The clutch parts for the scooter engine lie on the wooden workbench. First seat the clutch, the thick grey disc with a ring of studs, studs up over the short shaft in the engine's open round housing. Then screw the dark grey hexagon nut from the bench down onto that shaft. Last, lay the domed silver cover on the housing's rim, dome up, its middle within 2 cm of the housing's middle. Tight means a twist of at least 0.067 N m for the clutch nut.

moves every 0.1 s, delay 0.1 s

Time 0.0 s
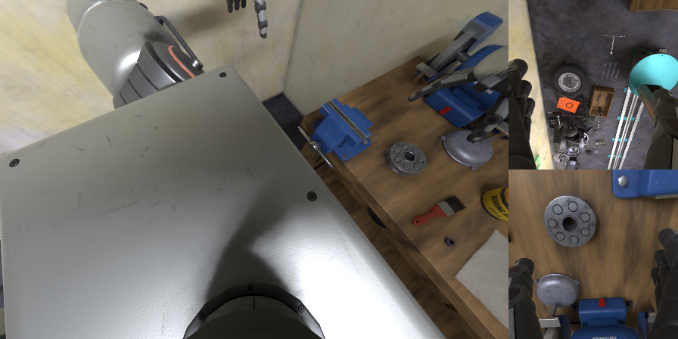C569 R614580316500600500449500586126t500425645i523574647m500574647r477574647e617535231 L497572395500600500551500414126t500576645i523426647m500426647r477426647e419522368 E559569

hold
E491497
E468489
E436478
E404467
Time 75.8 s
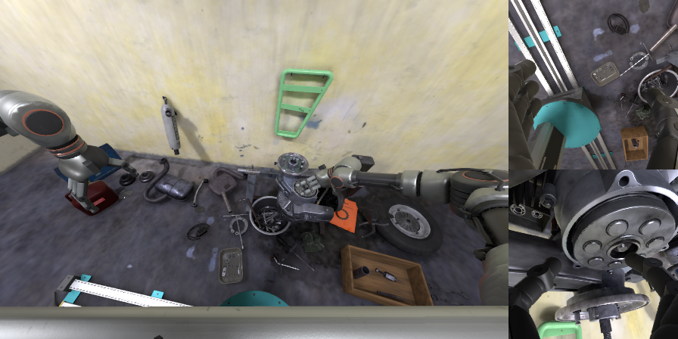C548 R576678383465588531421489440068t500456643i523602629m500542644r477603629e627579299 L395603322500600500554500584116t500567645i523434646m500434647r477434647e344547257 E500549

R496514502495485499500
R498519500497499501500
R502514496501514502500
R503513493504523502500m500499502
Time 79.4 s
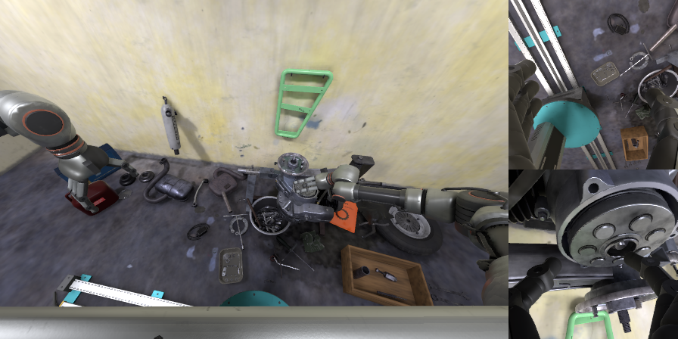C548 R576678382470585543408487463067t500456643i523602629m500541646r477603629e631587291 L395603322500600500554500584116t500567645i523434646m500434647r477434647e344547257 E500549

R497492505483476490500
R495492504482477490500m500501499
R495494502488485493500
R497497500495494497500
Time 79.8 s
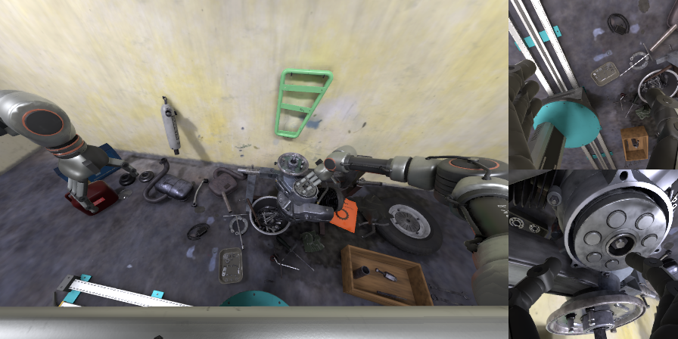C548 R575675384472595514424486437068t500456643i523602629m500542645r477603629e621576306 L395603322500600500554500584116t500567645i523434646m500434647r477434647e344547257 E500549

hold
R500501499
hold
hold
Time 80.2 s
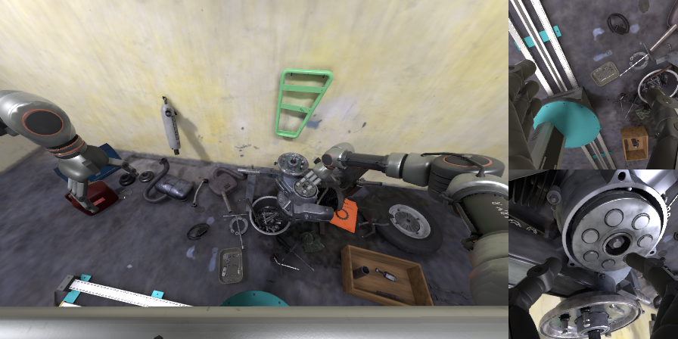C548 R575675383473596511425486435068t500456643i523602629m500542644r477603629e618576308 L395603322500600500554500584116t500567645i523434646m500434647r477434647e344547257 E500549

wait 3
R500508500504494508500
R500516501508490515500
R501523502507493511500
R501525501503499504500
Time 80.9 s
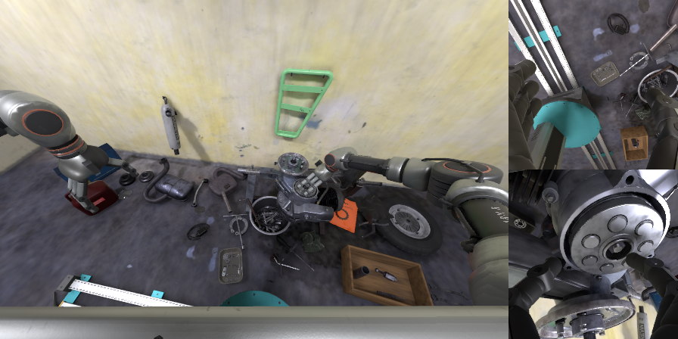C548 R574678384462591514432482429068t500456643i523602629m500542644r477603629e619581306 L395603322500600500554500584116t500567645i523434646m500434647r477434647e344547257 E500549

R501517498503511502500
R502515494504522502500m500499502e517497488
R502515493505525502500t500499500m500497503
R501514492506525502500m500496504e518508481
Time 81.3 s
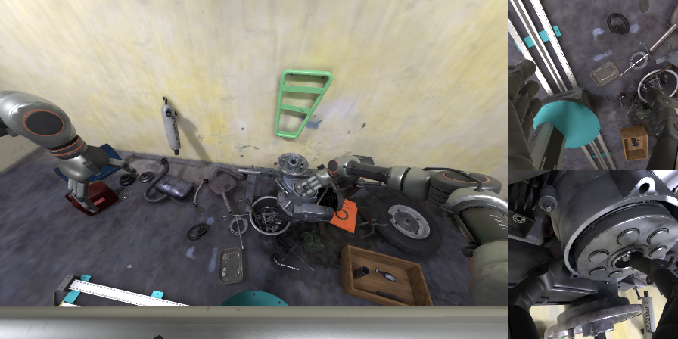C548 R576682384458587524424480438071t500457643i523602629m500545641r477603629e622584303 L395603323500600500554500584116t500567645i523434646m500434647r477434647e344547258 E500549

R500514491506525501500m500495505e517525470
R499514492506524500500m500495505e511540465
R500514493507525498500m500496505
R502513494507527497500m500497505
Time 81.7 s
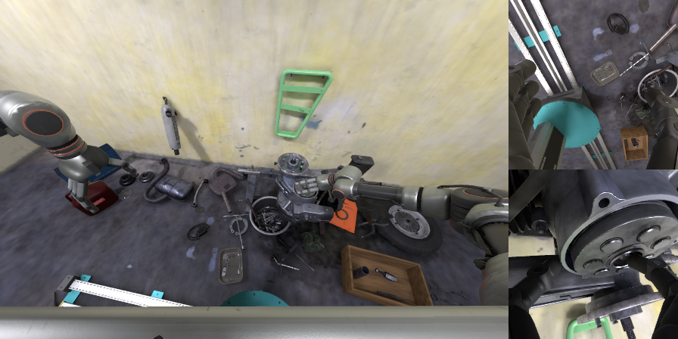C548 R576682382465583545408478469068t500457643i523602629m500542643r477603629e630589292 L395603323500600500554500584116t500567645i523434646m500434647r477434647e344547258 E500549

R502504496506521497500
R501490500
R499486505500497496500
R497490507497484496500
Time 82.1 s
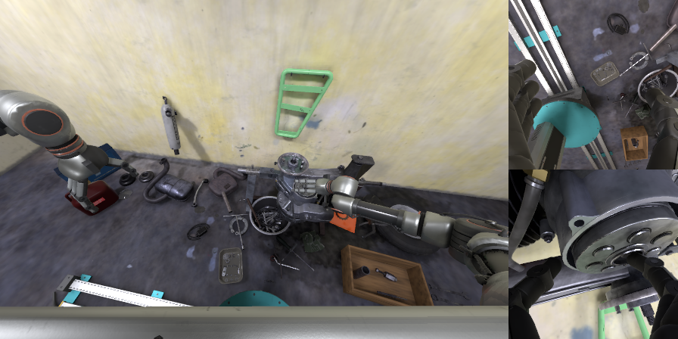C548 R577680379479579557402480493068t500456643i523602629m500542646r477603629e632600280 L395602322500600500554500584116t500567645i523434646m500434647r477434647e344547257 E500549

R496497506494475497500m500501498
R498499507493473498500m500502497
R499496508490473493500e484463539
R499491508484472486500e472474541
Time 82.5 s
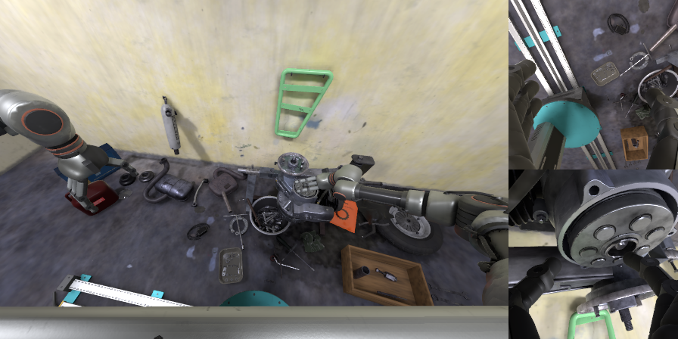C548 R576678381466584543409482463066t500456643i523602629m500540646r477603629e631587291 L395602322500600500554500584116t500567645i523434646m500434647r477434647e344547257 E500549

R495488505481471484500
R494491502487481490500m500501500
hold
R500499500498499498500
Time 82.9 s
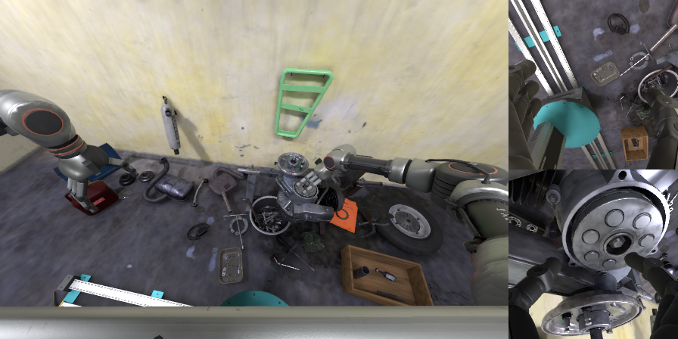C548 R575675383472595513425486435068t500456643i523602629m500542645r477603629e620579305 L395603322500600500554500584116t500567645i523434646m500434647r477434647e345547257 E500549

R500500500499500499500
hold
R500501500500499501500
R500508501504495508500
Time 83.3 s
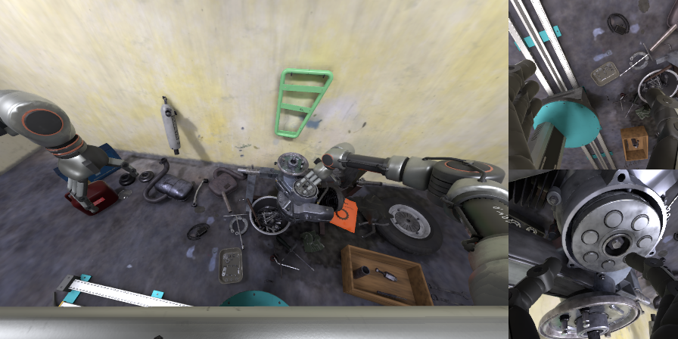C548 R575675383473596511425486435068t500456643i523602629m500542645r477603629e619579306 L395603322500600500554500584116t500567645i523434646m500434647r477434647e344547257 E500549

R499516502507491514500
R500523501506493511500
R501525500503499504500
R502517498503511502500
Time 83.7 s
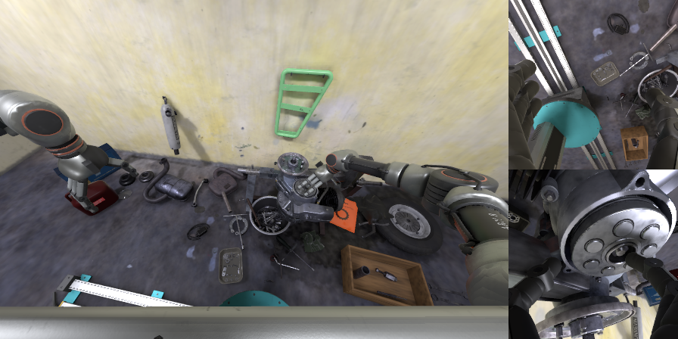C548 R574681384458590514434481427067t500456643i523602629m500541644r477603629e618585304 L395602322500600500554500584116t500567645i523434646m500434647r477434647e344547257 E500549

R503514494504522502500e518500486
R502514493505527502500
R500513492506528502500m500496503
R498512493507527501500
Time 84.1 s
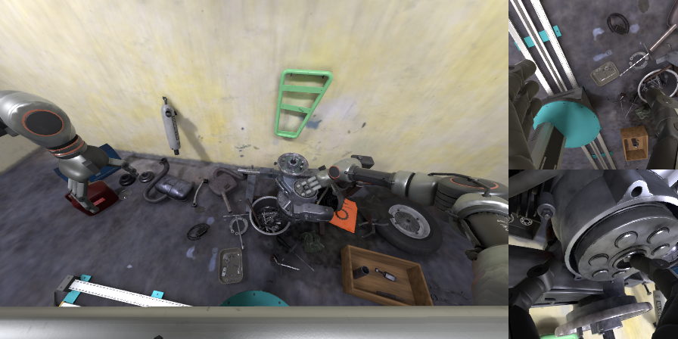C548 R576683384460587530418480446072t500457643i523602629m500546642r477603629e625585299 L395603323500600500554500584116t500567645i523434646m500434647r477434647e344547257 E500549

R498512494507526500500m500494504
R499512495508527499500
R500510496508527498500m500495505
R501499499505519497500
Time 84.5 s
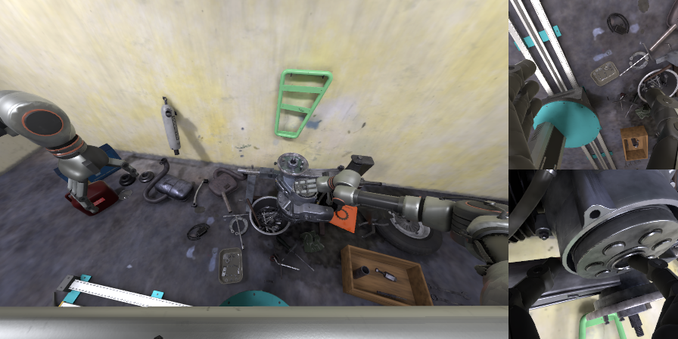C548 R577682381471581550405479479069t500456643i523602629m500543642r477603629e631595286 L395603323500600500554500584116t500567645i523434646m500434647r477434647e344547258 E500549

R500487502502507496500
R498487506499492496500
R497492507496479497500
R497497507494473497500m500502498
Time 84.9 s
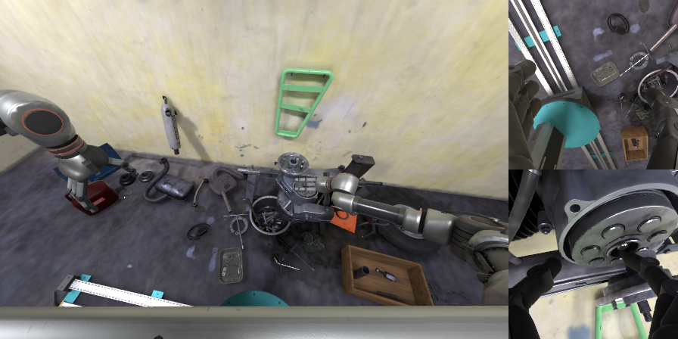C548 R577679379479580556402481491066t500456643i523602629m500540647r477603629e632597282 L395603322500600500554500584116t500567645i523434646m500434647r477434647e344547257 E500549

R498498508491472496500e489461538
R499494508486471490500m500503498e477464544
R497488507481469483500
R495488504484476486500
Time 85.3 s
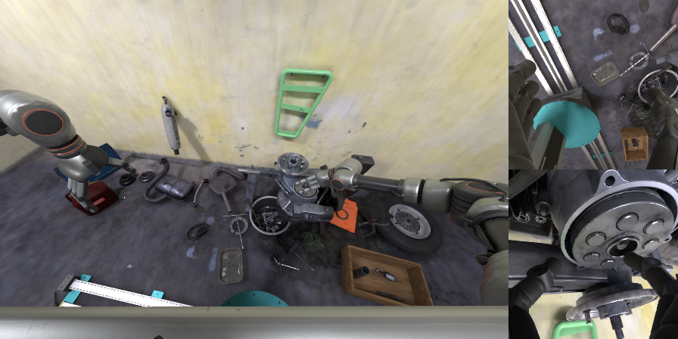C548 R576678383466589532414484451067t500456643i523602629m500541645r477603629e627582298 L395603322500600500554500584116t500567645i523434646m500434647r477434647e344547257 E500549

R496494501491489494500
hold
R500500500499500499500
hold
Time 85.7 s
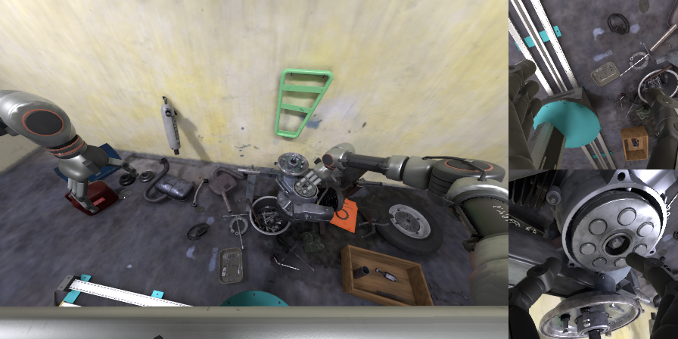C548 R575675383472595511425486435068t500456643i523602629m500542645r477603629e619578307 L395603322500600500554500584116t500567645i523434646m500434647r477434647e344547257 E500549

R499505501502496504500
R500512502507491512500
R501520502507491512500
R501525501504496506500
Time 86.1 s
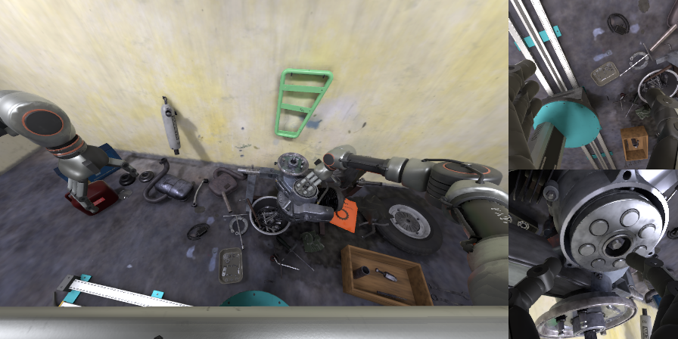C548 R574677384464592513431483430068t500456643i523602629m500542645r477603629e619581305 L395603322500600500554500584116t500567645i523434646m500434647r477434647e344547257 E500549

R500521499503507503500
R503514495503518502500e514501488
R503513493505525502500e521495485
R502513493506528502500m500497503e521501481
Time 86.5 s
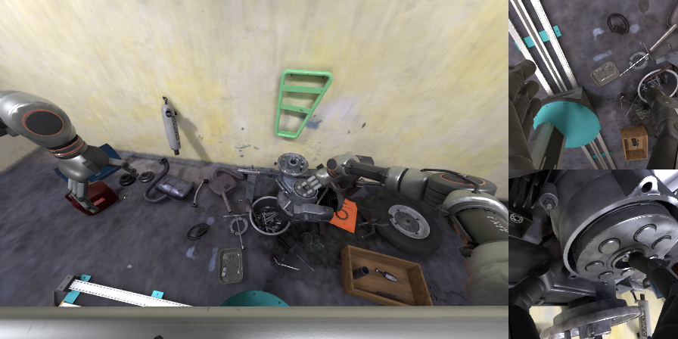C548 R575682385458588521426481435070t500457643i523602629m500545642r477603629e621586303 L395603323500600500554500584116t500567645i523434646m500434647r477434647e345547258 E500549

R500512492507527502500m500495503e517516475
R498512493507526501500m500494504e511532469
R497512495507527499500m500494504e504545464
R499512495507528498500m500494505
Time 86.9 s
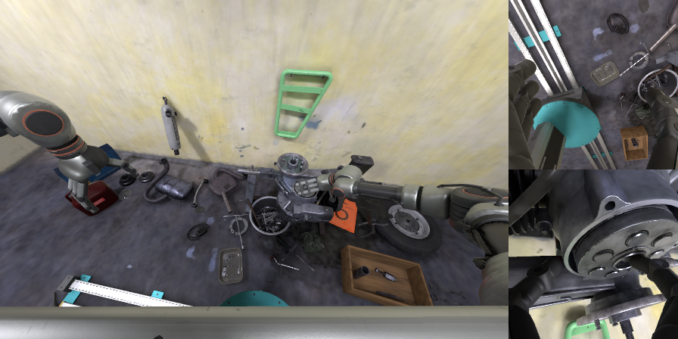C548 R577683382464584541409480463071t500457643i523602629m500545642r477603629e630589292 L395603323500600500554500584116t500567645i523434646m500434647r477434647e344547258 E500549

R501504497506523497500
R501491500504512496500
R499486504501498496500
R498490507497484497500
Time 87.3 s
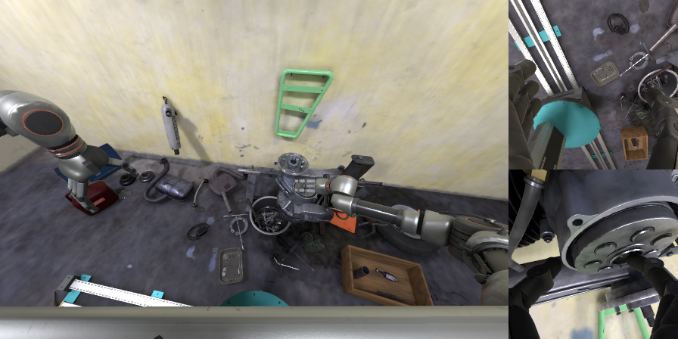C548 R577681379480580557402481493067t500456643i523602629m500542646r477603629e631600281 L395603322500600500554500584116t500567645i523434646m500434647r477434647e344547257 E500549

R497495507494475497500m500501499
R498498507493473498500m500503498
R498496508489472494500
R498491508484471486500e470467545
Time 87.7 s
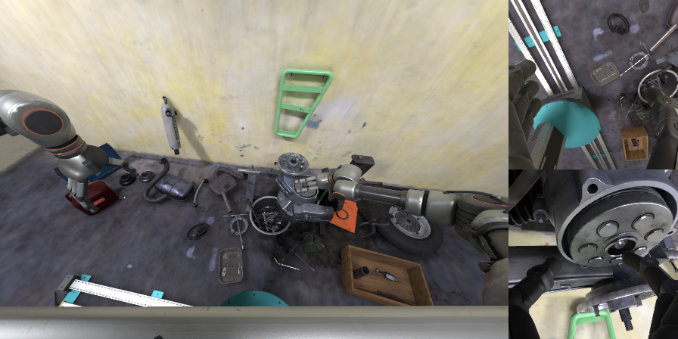C548 R576678381469584545407483468065t500456643i523602629m500539646r477603629e631587291 L395603322500600500554500584116t500567645i523434646m500434647r477434647e344547257 E500549

R495487506482471483500e462479542
R495491502487482489500
R498496500494494496500
R500500499498499499500
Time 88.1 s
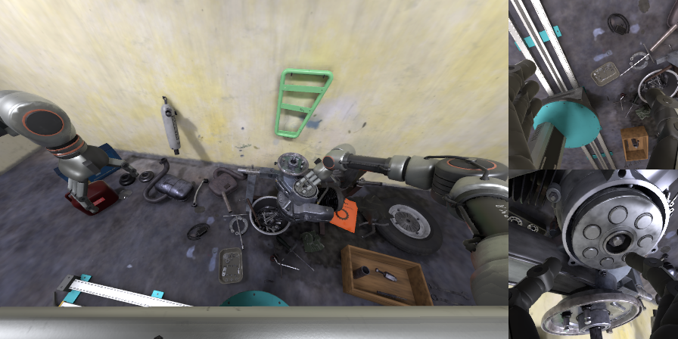C548 R575675384472595514424487436068t500456643i523602629m500542645r477603629e619577307 L395603322500600500554500584116t500567645i523434646m500434647r477434647e344547257 E500549

hold
R499502500500499501500
R499509501504494508500
R500517502508490514500
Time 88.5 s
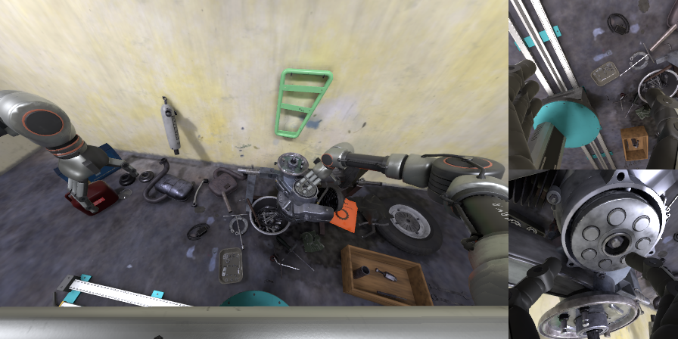C548 R575675383473596511426486434068t500456643i523602629m500542645r477603629e618577307 L395603322500600500554500584116t500567645i523434646m500434647r477434647e344547257 E500549

R501524502506493511500
R501525501503500504500
R501517497503511502500
R503514494504522502500t500498500e518499487
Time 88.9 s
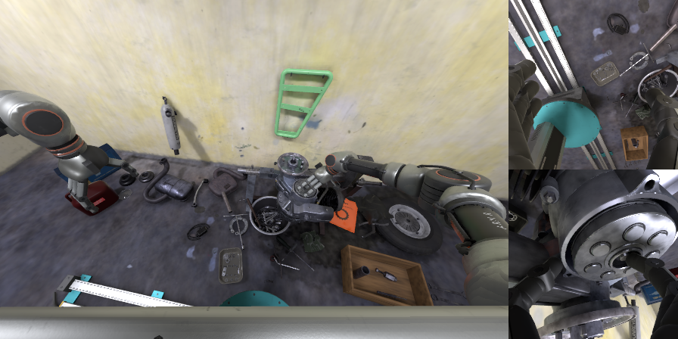C548 R574682385458589515434481427068t500458643i523602629m500543643r477603629e617585305 L395603322500600500554500584116t500567645i523434646m500434647r477434647e344547257 E500549

R502514493505526502500e520496486
R501513493506526502500e517504484
R498513494506526501500m500495503e514521475
R497512495507525500500m500494504
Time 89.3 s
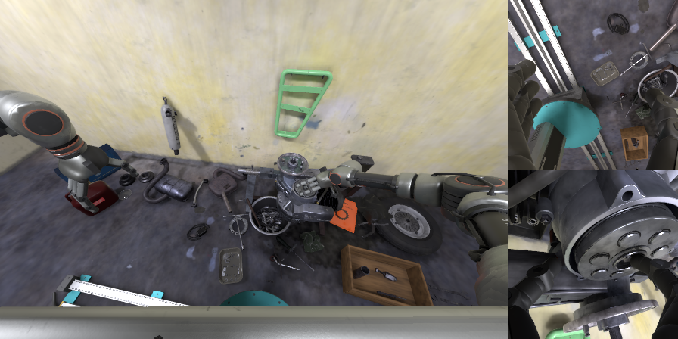C548 R577683383461585535414480453072t500456643i523602629m500546642r477603629e627583299 L395603323500600500554500584116t500567645i523434646m500434647r477434647e344547258 E500549

R498512495507526499500
R500512495507528497500m500496505
R501502497506521496500
R500489501m500496505
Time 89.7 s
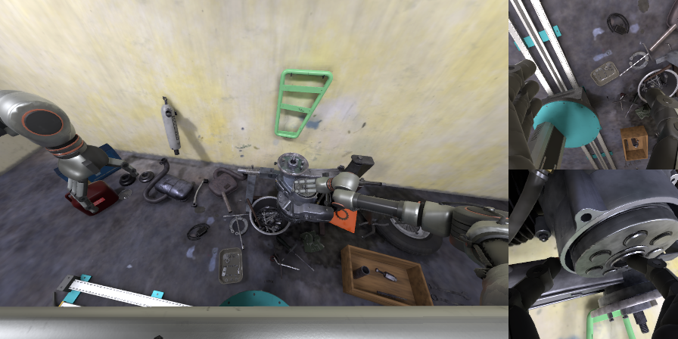C548 R577682380475581554403479486069t500456643i523602629m500543642r477603629e631597284 L395602323500600500554500584116t500567645i523434646m500434647r477434647e344547258 E500549

R499486505500495496500
R497491508496482497500
R496497506494475498500m500502498
R497498507493473498500
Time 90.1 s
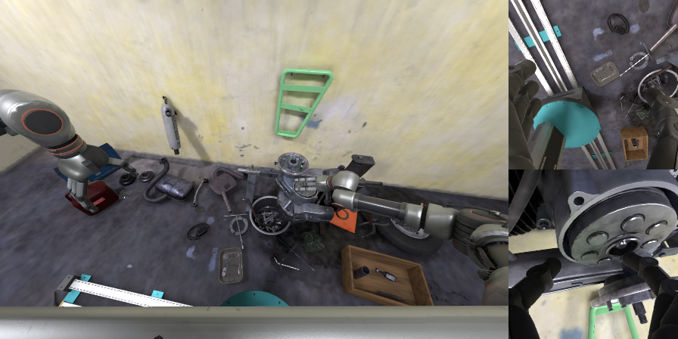C548 R577678380477581554403482485066t500456643i523602629m500540647r477603629e632594285 L395602322500600500554500584116t500567645i523434646m500434647r477434647e344547257 E500549

R499495508489473492500e482463540
R499490508484471485500m500502499e470474541
R495488505482472484500
R495491502487483490500
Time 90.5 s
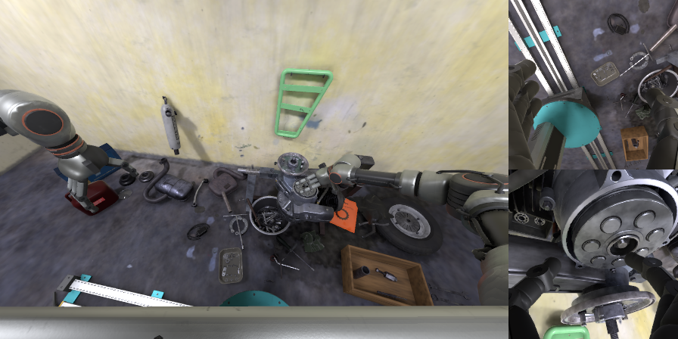C548 R576677383468591526417487445068t500456643i523602629m500541645r477603629e625580301 L395603322500600500554500584116t500567645i523434646m500434647r477434647e344547257 E500549

R498497500
R500500500499499499500
hold
hold
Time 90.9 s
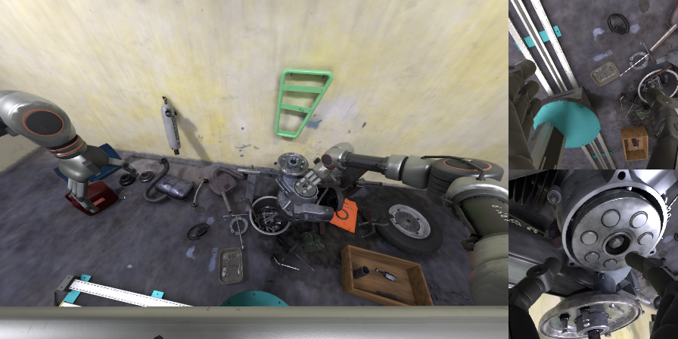C548 R575675384473596511425487435069t500456643i523602629m500542645r477603629e618578307 L395603322500600500554500584116t500567645i523434646m500434647r477434647e344547257 E500549

R501508498500500506500
R503517498501500511500
R503525499502500508500
R501527500502502504500
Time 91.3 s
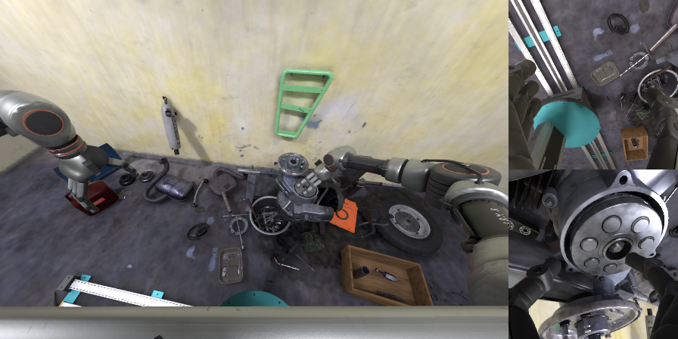C548 R575677383468594511426482435069t500456643i523602629m500542645r477603629e619581306 L395603322500600500554500584116t500567645i523434646m500434647r477434647e344547257 E500549

R500519498504509503500
R500516495506517503500
R500516494508521503500e520501483
R499515495510522502500m500496504e518505482
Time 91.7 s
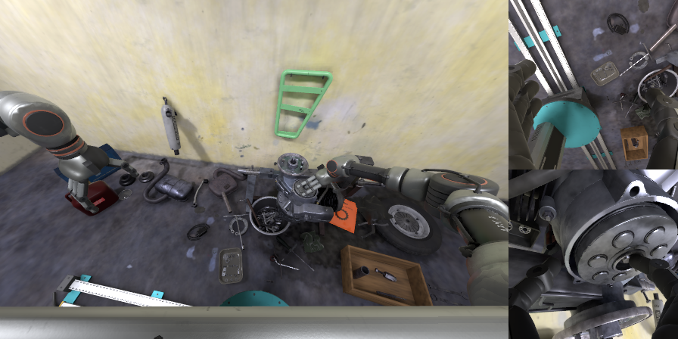C548 R576683384460589521420478444072t500456643i523602629m500545642r477603629e622586302 L395603323500600500554500584116t500567645i523434646m500434647r477434647e344547258 E500549

R497514495510521501500e514519476
R496514496510521501500m500494505
R497515497511521500500m500494505
R499512498511520498500m500495505
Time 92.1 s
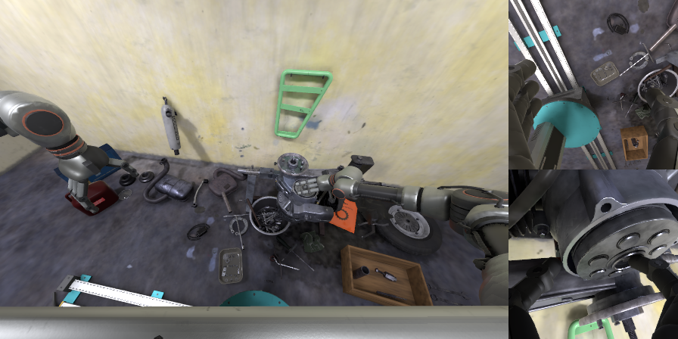C548 R577683382463583542409477465071t500456643i523602629m500544642r477603629e630589292 L395603323500600500554500584116t500567645i523434646m500434647r477434647e344547258 E500549

R501499499507514496500
R500486502502505495500m500495505
R497486506497492495500
R495492507492481495500m500499501
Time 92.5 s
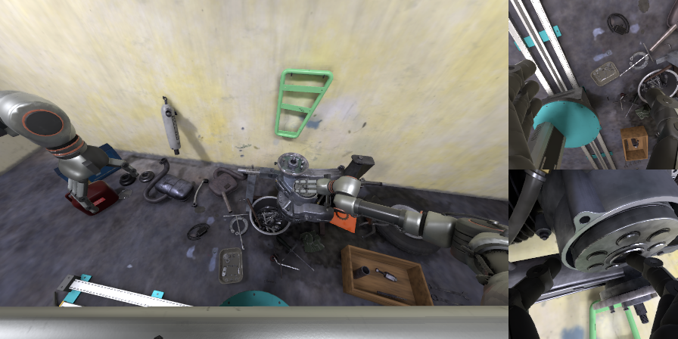C548 R577680380473578557404478484067t500456643i523602629m500541646r477603629e632599280 L395603322500600500554500584116t500567645i523434646m500434647r477434647e344547257 E500549

R498498505489477495500m500502498
R501499503485482494500m500503497e485468537
R503499499478490492500
R501507495479496492500
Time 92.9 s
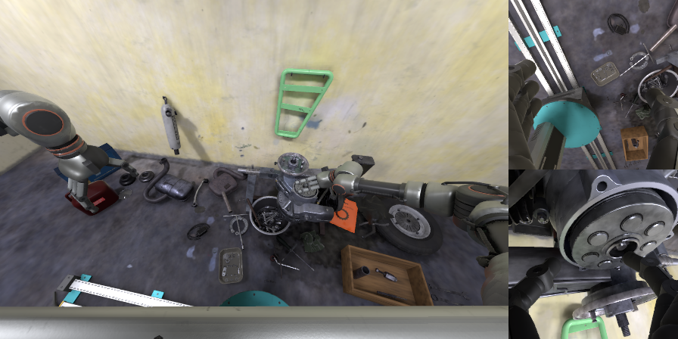C548 R576679382465585540410481462066t500456643i523602629m500540646r477603629e629584295 L395603322500600500554500584116t500567645i523434646m500434647r477434647e344547257 E500549

R500519497488499496500
R499522499499500500500
R499517499507501502500m500501501
R498516499511502502500m500500503
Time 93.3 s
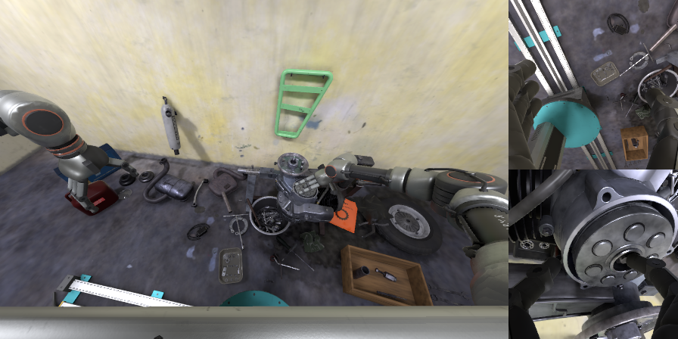C548 R577682382468593519411478460069t500456643i523602629m500543642r477603629e622584302 L396603323500600500554500584116t500567645i523434646m500434647r477434647e345547258 E500549

R497515500512502502500
R497514501512501502500m500497504
R497515502513501502500m500497505
R498515503513502502500m500497505
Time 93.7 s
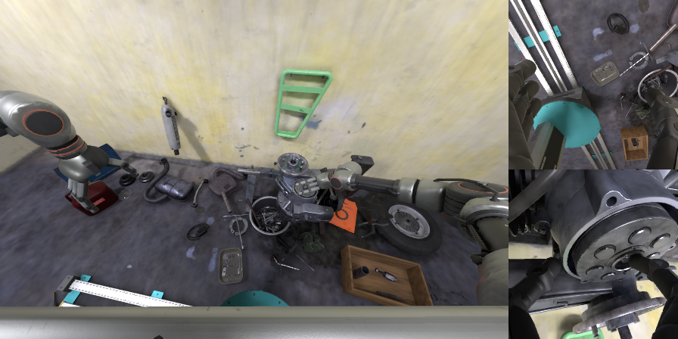C548 R576683382461585535412477459071t500456643i523602629m500544641r477603629e628586296 L395603323500600500554500584116t500567645i523434646m500434647r477434647e344547258 E500549

R498515504513502502500m500496505
R498506504511502500500m500496505
R498492504506501498500m500495505
R497486505500496496500m500495504
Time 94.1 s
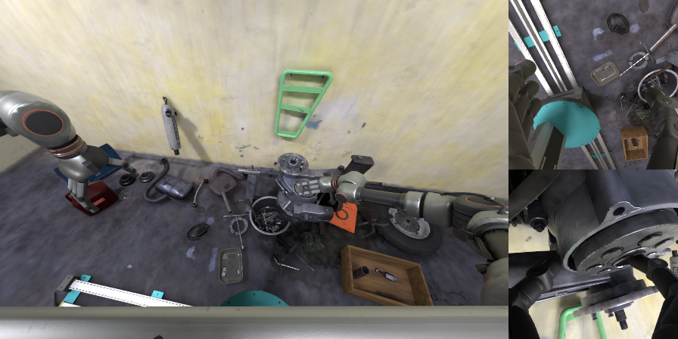C548 R576682382456575550413477457070t500456643i523602629m500544644r477603629e631591289 L395603323500600500554500584116t500567645i523434646m500434647r477434647e344547257 E500549

R497490506496490493500e494475523
R500497503492485492500m500500499e488477525
R500500502491483493500m500502497
R497500501490482494500
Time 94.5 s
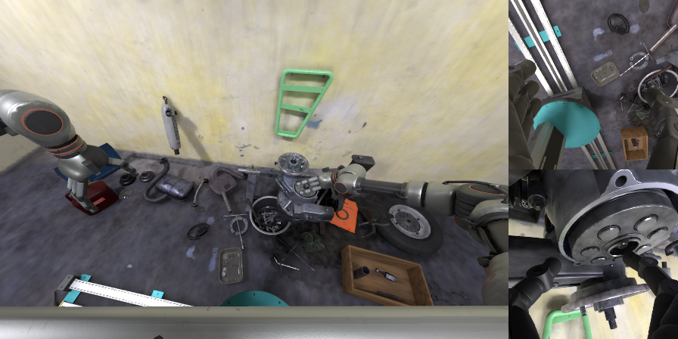C548 R576679383456580540418481446066t500456643i523602629m500539647r477603629e630583295 L395603322500600500554500584116t500567645i523434646m500434647r477434647e344547257 E500549

R497499501492486495500
hold
hold
Rm500501500
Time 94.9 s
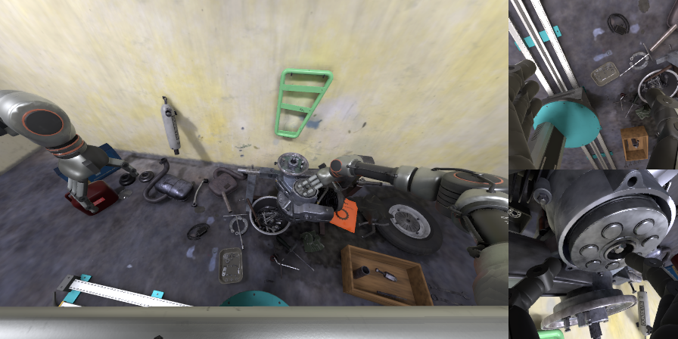C548 R575679383455586523428480433068t500456643i523602629m500542645r477603629e624582301 L395603322500600500554500584116t500567645i523434646m500434647r477434647e344547257 E500549

hold
hold
R501515500
R501526499500501501500
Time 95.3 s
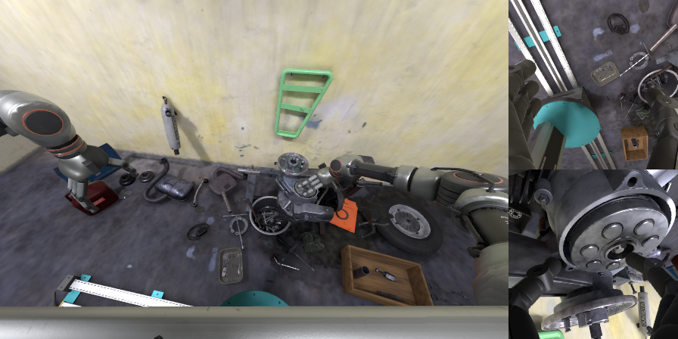C548 R575680383455586523428480434069t500456643i523602629m500542645r477603629e624582301 L395603322500600500554500584116t500567645i523434646m500434647r477434647e344547257 E500549

R501520497500511500500e499504498
R502518493500522498500
R501517492500526498500e512502489
R499516492500527498500m500496504e510517482
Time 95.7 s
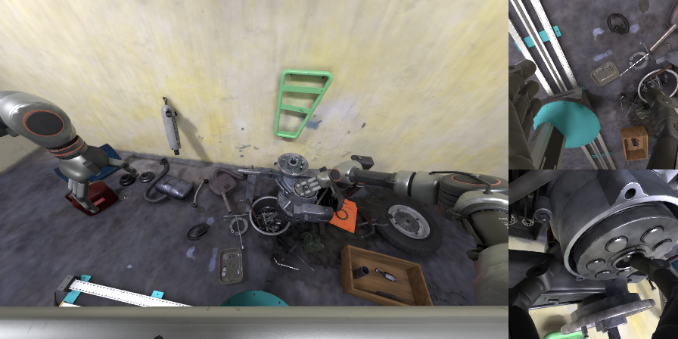C548 R576683384458586530418478447072t500456643i523602629m500545642r477603629e624584301 L395603323500600500554500584116t500567645i523434646m500434647r477434647e345547258 E500549

R499514493500528497500m500496505e507528477
R500514494501529496500
R501505497501524496500m500496506
R501490501501513496500
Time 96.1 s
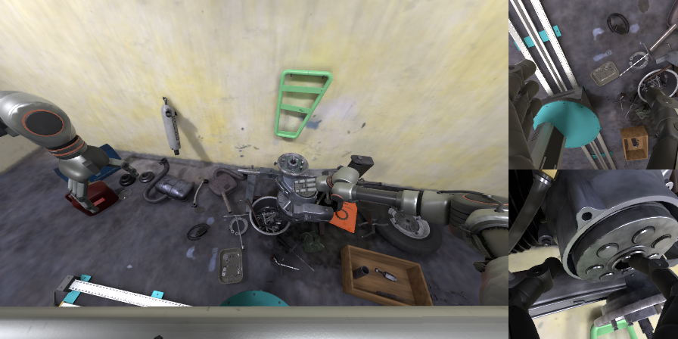C548 R577683380473586544404476488070t500456643i523602629m500544642r477603629e630590292 L395603323500600500554500584116t500567645i523434646m500434647r477434647e344547258 E500549

R499485505501497496500
R497490507501479497500m500497502
R497496507500470498500m500500499
R500500504491477496500m500502497
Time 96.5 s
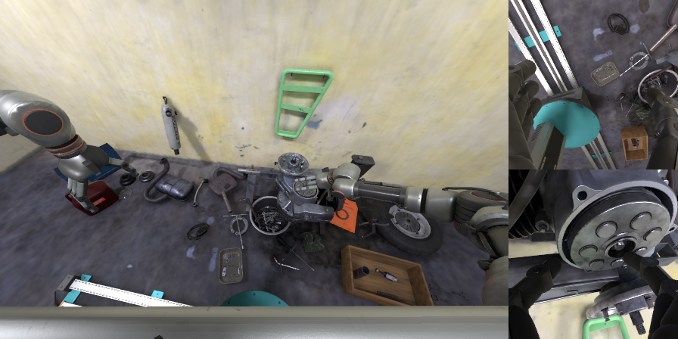C548 R576679381470586540406479473067t500456643i523602629m500540647r477603629e631587291 L395603322500600500554500584116t500567645i523434646m500434647r477434647e344547257 E500549

R503502499481487492500
R501511497484494494500
R499522498494498498500
R499520499503500501500
